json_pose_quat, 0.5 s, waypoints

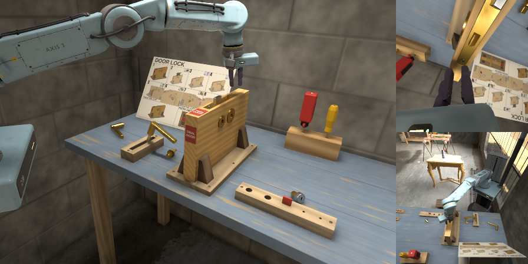R 800 70 269, 15 2 -99, -93 34 -14, 16. Base. Camera 353 -684 486, 36 83 -42, 92 -38 5
{"arm": {"position": [0.800, 0.070, 0.269], "rotation": [0.068, -0.572, 0.816, -0.035], "gripper": 0.016}, "base": [0.000, 0.000, 0.000]}

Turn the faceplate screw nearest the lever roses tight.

{"arm": {"position": [0.800, 0.072, 0.270], "rotation": [0.043, -0.900, 0.429, -0.068]}}
